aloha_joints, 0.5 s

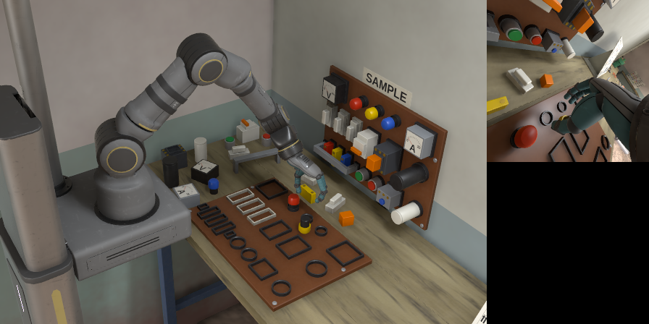R joints 19 39 18 106 -75 47 122, 504 -118 93, -2 -3 -100, 37 -93 2, 46, tips 12 10 104, 18 69 105, 3 69 105. Torso joints 583. Base. Camera -361 -1138 1081, 45 70 -56, 84 -54 0
[0.327, 0.684, 0.322, 1.855, -1.317, 0.820, 2.130, 0.57, 0.012, 0.010, 0.104, 0.018, 0.069, 0.105, 0.003, 0.069, 0.105, 0.583, 0.000, 0.000, 0.000]

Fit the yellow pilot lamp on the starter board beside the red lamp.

[0.310, 0.780, 0.333, 1.684, -1.169, 1.026, 1.968, 0.62, 0.013, 0.008, 0.104, 0.017, 0.071, 0.105, 0.003, 0.071, 0.105, 0.583, 0.000, 0.000, 0.000]
